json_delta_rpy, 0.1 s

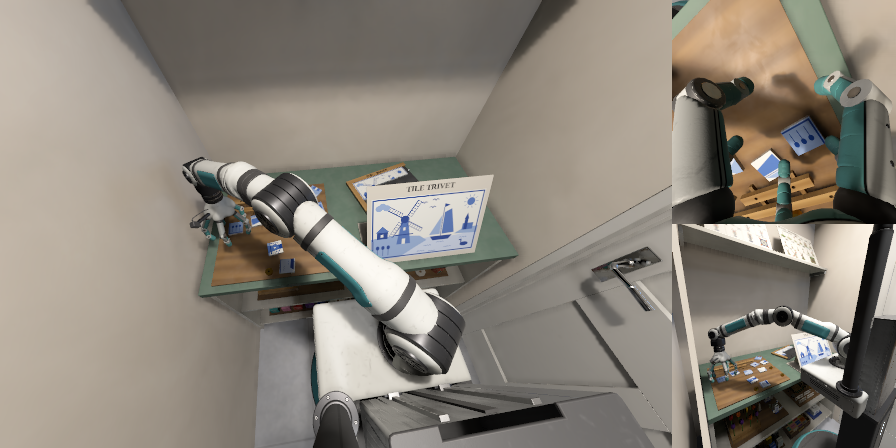R 513 509 64, -21 -2 -98, 98 8 -21, 115, tips 0 -65 147, 62 -20 146, 38 53 147, -38 53 146, -62 -20 147. Base. Head -8 56. Camera 13 181 777, 55 -8 -83, -13 -99 0

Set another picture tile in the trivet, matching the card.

{"arm": {"position": {"x": -0.1, "y": 1.0, "z": -2.0}}}
